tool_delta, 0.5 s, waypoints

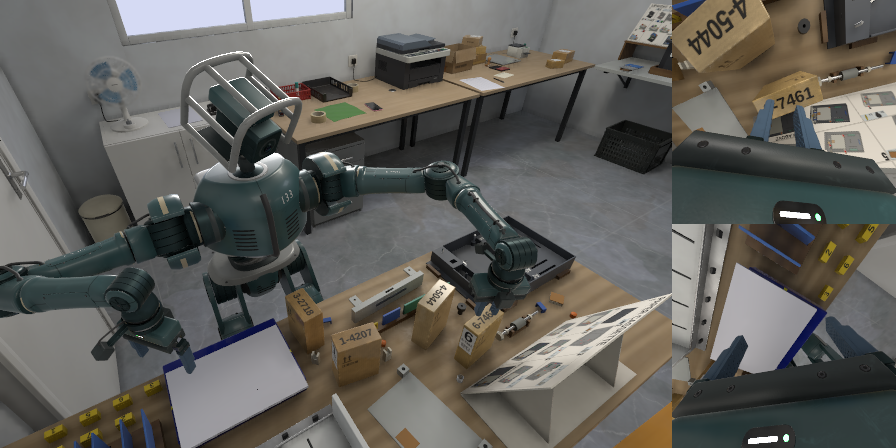R -367 685 445, 0 100 0, -95 0 32, 110. L 346 707 579, -1 99 15, 100 0 6, 28. Base. Camera 1673, -1 61 79, 100 2 0

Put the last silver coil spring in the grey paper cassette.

R500500500 L411448555503501477500 B500500500
